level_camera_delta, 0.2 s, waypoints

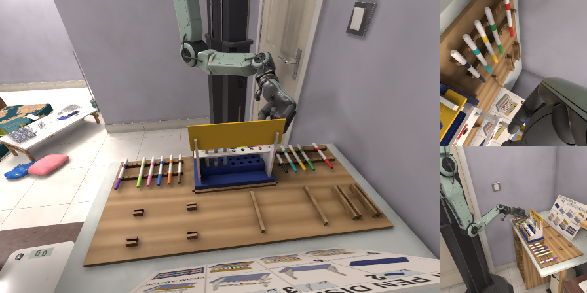R 132 342 497, -52 38 -76, 85 14 -51, 3, tips 19 40 149, 21 73 150, 8 52 89, -13 48 79. Base. Camera 489, -1 62 79, 100 1 0

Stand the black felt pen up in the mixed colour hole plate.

R519507501516493494499t500500500i500500500m500499500r500500500 B500500500
